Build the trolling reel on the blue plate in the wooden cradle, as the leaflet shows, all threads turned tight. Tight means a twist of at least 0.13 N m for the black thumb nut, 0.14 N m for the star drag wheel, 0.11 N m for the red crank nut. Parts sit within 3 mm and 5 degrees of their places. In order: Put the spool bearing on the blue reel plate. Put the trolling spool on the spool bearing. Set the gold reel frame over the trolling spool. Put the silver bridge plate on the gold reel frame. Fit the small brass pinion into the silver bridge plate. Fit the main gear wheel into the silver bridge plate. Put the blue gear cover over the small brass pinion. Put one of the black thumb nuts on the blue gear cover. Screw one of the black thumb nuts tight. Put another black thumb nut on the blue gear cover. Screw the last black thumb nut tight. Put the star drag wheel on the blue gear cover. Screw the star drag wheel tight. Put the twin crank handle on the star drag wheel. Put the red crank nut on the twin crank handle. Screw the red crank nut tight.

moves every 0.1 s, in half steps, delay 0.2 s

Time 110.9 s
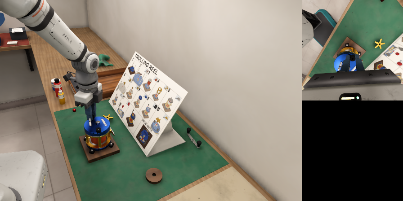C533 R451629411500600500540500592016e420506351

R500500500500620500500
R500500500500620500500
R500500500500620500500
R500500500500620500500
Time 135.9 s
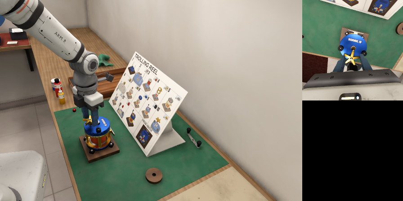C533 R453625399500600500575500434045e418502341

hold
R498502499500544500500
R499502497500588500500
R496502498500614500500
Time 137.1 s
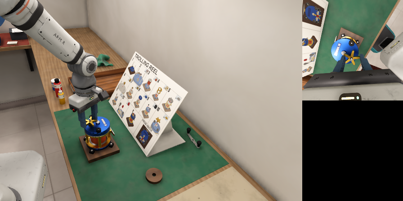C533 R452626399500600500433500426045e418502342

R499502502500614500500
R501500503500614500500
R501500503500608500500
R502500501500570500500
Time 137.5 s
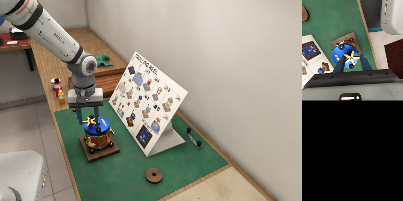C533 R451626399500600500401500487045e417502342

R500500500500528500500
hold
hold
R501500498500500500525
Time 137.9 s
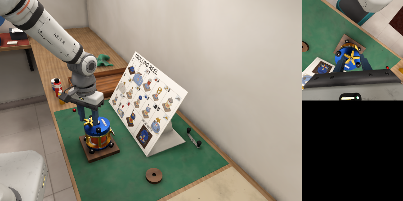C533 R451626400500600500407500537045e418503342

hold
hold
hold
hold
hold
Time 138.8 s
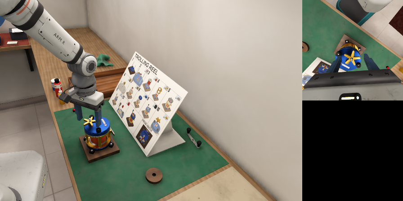C533 R452626400500600500407500536070e418503342

R502500496500384500500
R501500498500384500500
R503500499500384500500
R503500499500384500500
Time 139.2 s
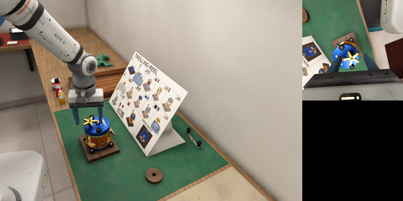C533 R452626399500600500405500469070e418503342

R503500499500384500500
R502500501500384500500
R502500501500384500500
R501500503500384500500
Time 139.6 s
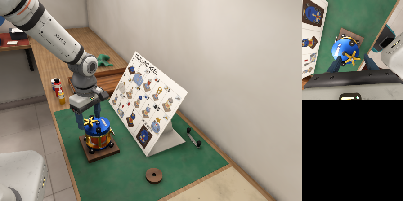C533 R452626399500600500457500410070e418503342

R499498502500384500500
R499498502500384500500
R500500500500386500500
R500500500500386500500
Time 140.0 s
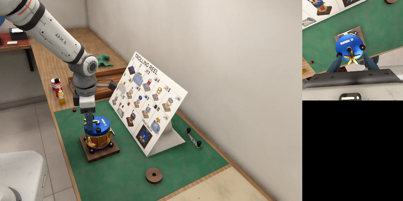C533 R453626399500600500535500406070e418503342

R497500501500384500500
R497500501500384500500
R498500499500384500500
R499500497500384500500
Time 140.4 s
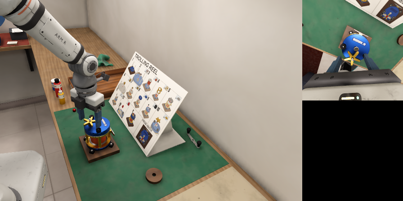C533 R452626400500600500595500470070e418503342

R499500497500384500500
R499500497500384500500
R501500498500384500500
R501500498500384500500
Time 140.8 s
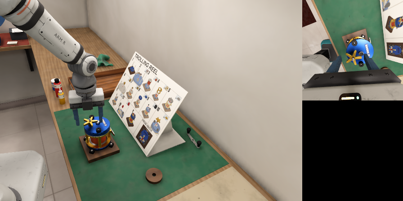C533 R452626399500600500592500539070e418503342

R502498496500386500500
R502500496500386500500
R504500497500384500500
R504500500500384500500
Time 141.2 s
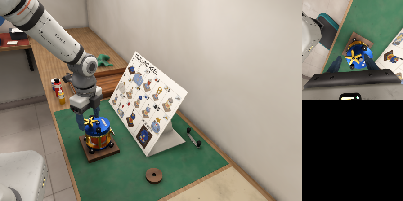C533 R452626399500600500535500594070e418503342

R504498502500392500460
R502500501500430500460
R500500500500470500460
R500500500500494500460
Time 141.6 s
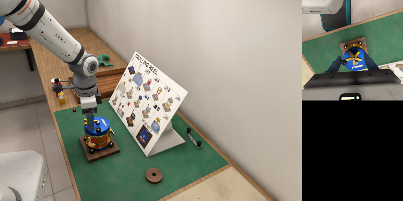C533 R453626399500600500458500591070e418503342

R500500500500500500460
R501500498500500500460
R501500498500508500490
R499500497500546500490
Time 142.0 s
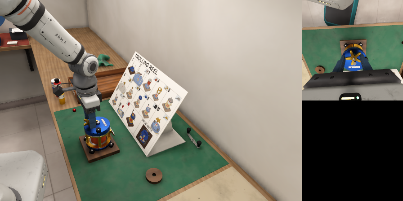C533 R453626399500600499446500584045e418503342

R496500498500588500490
R496500498500610500500
R496500498500616500500
R496500500500616500500
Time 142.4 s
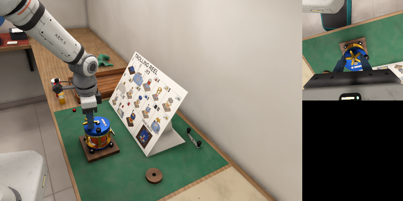C533 R453626399500600500483500599045e418502342

R496500500500616500500
R497500501500616500500
R496500503500616500500
R498500504500616500500
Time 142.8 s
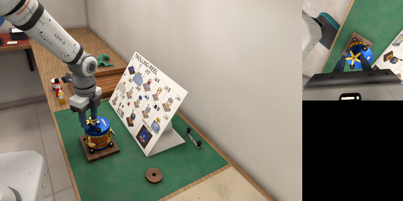C533 R452626399500600500559500580045e418502342

R498500504500616500500
R498500504500616500500
R501500503500616500500
R501500503500616500500
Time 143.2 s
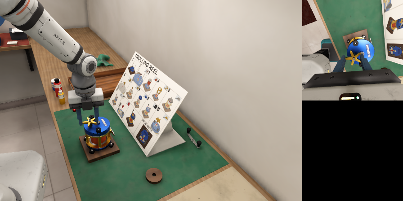C533 R451626399500600500599500512045e418503342

R501500503500616500500
R503500504500616500500
R504500502500616500500
R504500502500616500500
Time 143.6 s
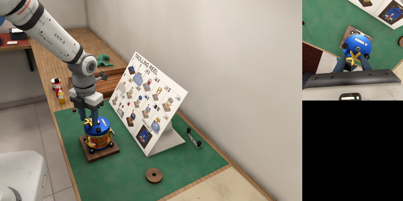C533 R452626400500600500578500437045e418503343

R504500500500616500500
R504500500500616500500
R504500500500616500500
R505500498500614500500
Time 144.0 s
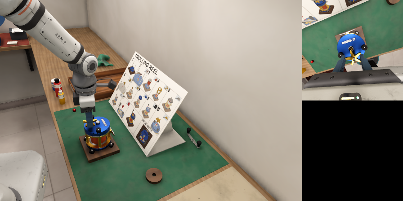C533 R452626401500600500518500402045e418503343

R504500497500616500500
R504500497500616500500
R504500497500616500500
R503500495500616500500
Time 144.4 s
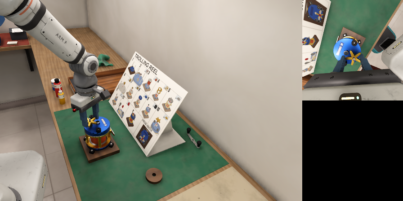C533 R453626400500600500441500419045e418503343

R503500495500616500500
R500500496500616500500
R500500496500608500500
R500500496500570500500
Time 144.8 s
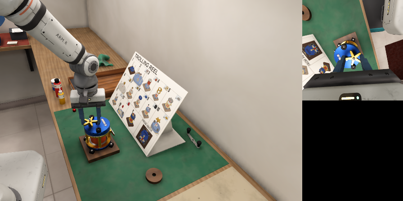C533 R453626400500600500401500487045e418503343

R501500498500530500500
hold
hold
R501500498500498500525
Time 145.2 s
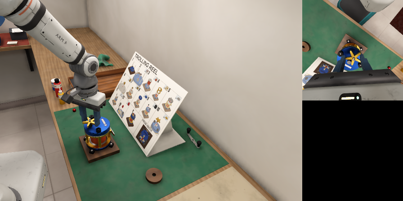C533 R453626399500600500407500538045e418503342

hold
hold
hold
hold
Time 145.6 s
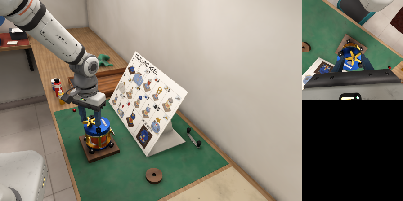C533 R454626399500600500407500538060e418503342

hold
R500500500500492500500
R499500502500456500500
R498500504500414500500
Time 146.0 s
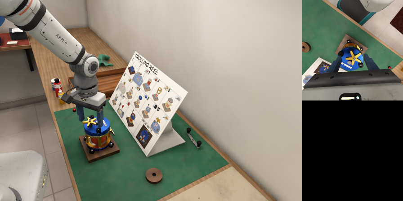C533 R454626399500600500407500537070e418503342

R498498504500390500500
R498498504500384500500
R498500504500384500500
R497500501500384500500
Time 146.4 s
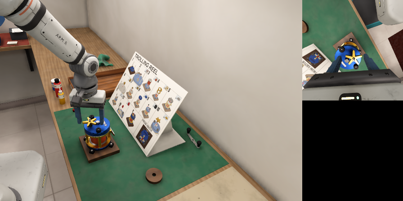C533 R453626400500600500401500489070e418503343

R497500501499384502500
R498498499499384502500
R498500499500384500500
R498500499500384500500
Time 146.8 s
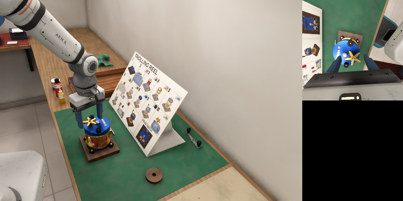C533 R453626400500600500448500415070e418503343

R498500499500384500500
R500500500500386500500
R501500498500386500500
R499500497500384500500
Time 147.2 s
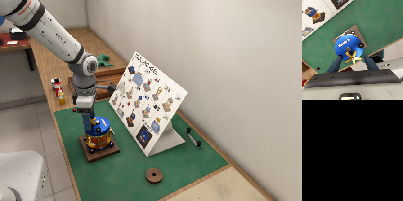C533 R452626400500600500526500403070e418503343

R501500498500384500500
R501500498500384500500
R503500499500384500500
R502500501500384500500
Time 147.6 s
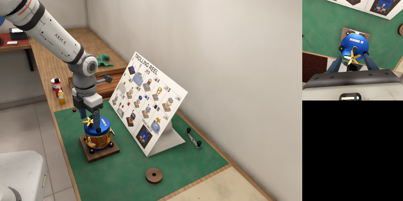C533 R452626400500600500582500443070e418503342

R501500503500384500500
R499498502500384500500
R499498502500384500500
R501500503500384500500
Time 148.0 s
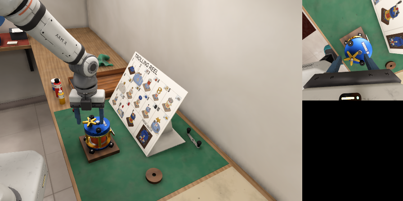C533 R453626400500600500595500530070e418503343

R501500503500384500500
R499500502500386500500
R497498501501386498500
R496500503501384498500
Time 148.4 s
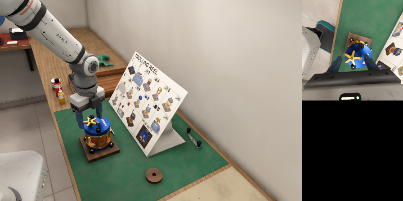C533 R453626400500600500553500585070e418503343

R496500503500384500500
R496500500500392500460
R498500499500430500460
R498500499500470500460
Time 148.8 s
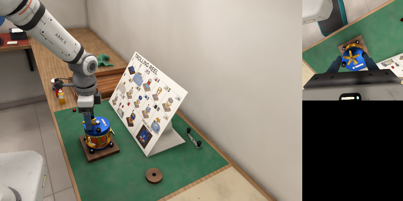C533 R452626401500600500466500594070e418503343

R500500500500494500460
R500500500500500500460
R501498498500502500460
R500500500500502500490
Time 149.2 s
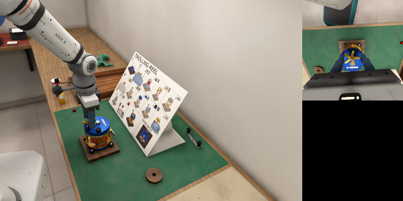C533 R452626401500600500446500584050e418503343

R500500500500500500490
R500500500500508500490
R502500501500544500500
R502500501500586500500
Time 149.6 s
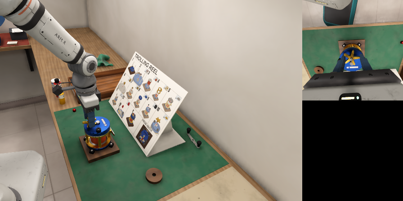C533 R452626400500600500447500585045e418503343

R504500500500610500500
R504500500500616500500
R505500498500616500500
R504500497500616500500
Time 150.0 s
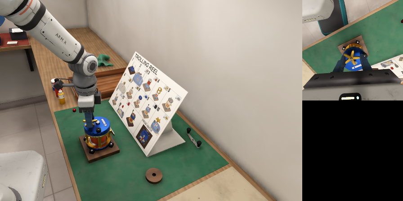C533 R452626401500600500493500600045e418503343

R504500497500616500500
R504500497500616500500
R502500496500616500500
R502500496500616500500
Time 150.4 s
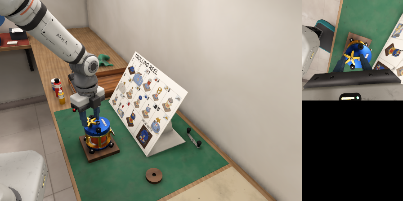C533 R453626400500600500567500574045e419503343

R502500496500616500500
R500500496500616500500
R500500496500616500500
R500500496500616500500
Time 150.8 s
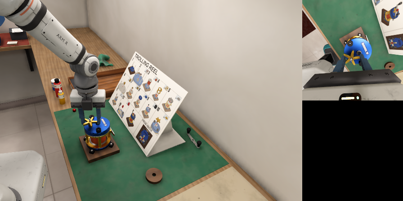C533 R453626400500600500600500502045e419503343

R497500496500616500500
R497500496500614500500
R497500496500614500500
R496500498500616500500
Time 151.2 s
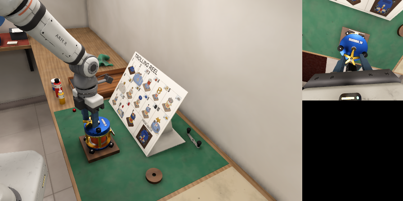C533 R453627399500600500563500422045e418503342

R496500498500616500500
R496500498500616500500
R496500500500616500500
R497500501500616500500
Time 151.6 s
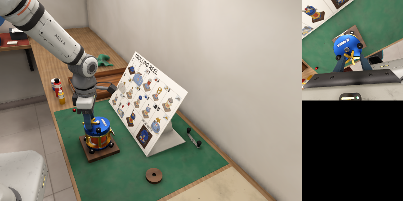C533 R452627399500600500498500400045e418503342

R497500501500616500500
R497500501500616500500
R499500502500616500500
R499500502500616500500
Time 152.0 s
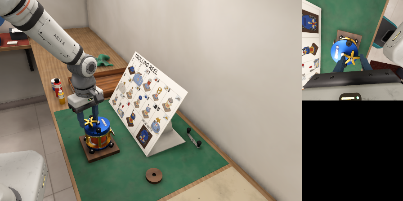C533 R452627399500600500420500440045e418502342

R501500503500616500500
R501500503500608500500
R501500503500572500500
R500500500500530500500
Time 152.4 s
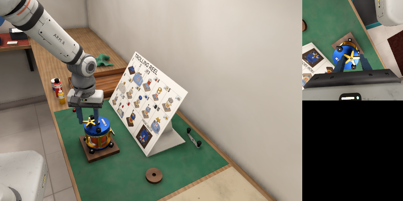C533 R451627400500600500401500516045e418503342

hold
hold
R500500500500500500525
hold
hold
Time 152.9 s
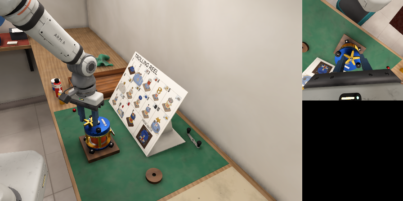C533 R452627400500600500407500537045e418503343

hold
hold
hold
R500498500500492500500
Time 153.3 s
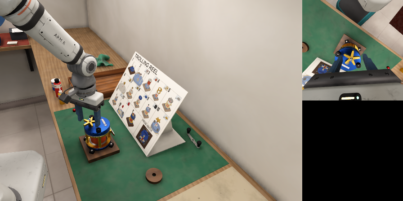C533 R452627400500600500407500537070e418503343

R499498497500454500500
R500498496500410500500
R500500496500386500500
R500500496500380500500
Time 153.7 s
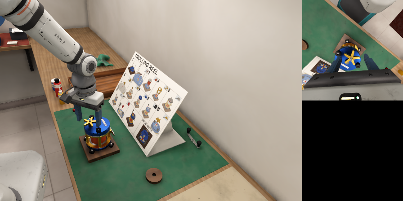C533 R451626400500600500402500518070e418503342

R502500496500380500500
R502500496500380500500
R504500497500380500500
R504500497500380500500
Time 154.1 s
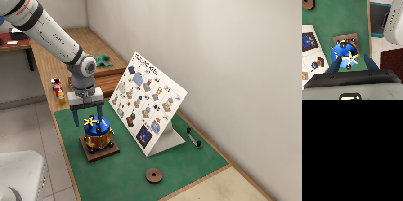C533 R452627399500600500415500448070e418502342

R505500498500380500500
R504500500500380500500
R504500502500380500500
R502500501500380500500
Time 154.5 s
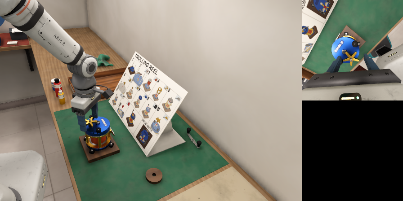C533 R453627398500600500492500400070e418503342

R504500502500380500500
R504500502498380499500
R503498504500380500500
R501498503500380500500
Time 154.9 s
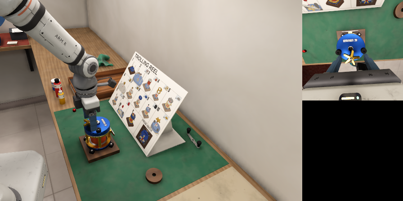C533 R453627399500600500561500421070e418503342

R501500503500380500500
R500500504500380500500
R500500504500380500500
R498500504500380500500
